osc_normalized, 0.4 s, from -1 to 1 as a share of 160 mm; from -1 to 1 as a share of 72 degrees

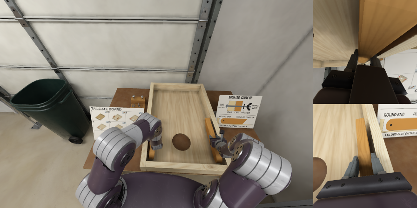R 493 -389 105, 76 -8 -64, 5 -98 18, 38. L 475 73 100, 67 17 -72, -5 98 19, 38. Base. Camera 23 5 933, 68 7 -73, 9 -100 0

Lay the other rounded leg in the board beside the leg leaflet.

[0.004, 0.002, -0.011, 0.004, -0.006, 0.000, -0.12, 0.001, 0.000, -0.006, 0.000, 0.000, 0.000, -0.12, 0.000, 0.000, 0.000]
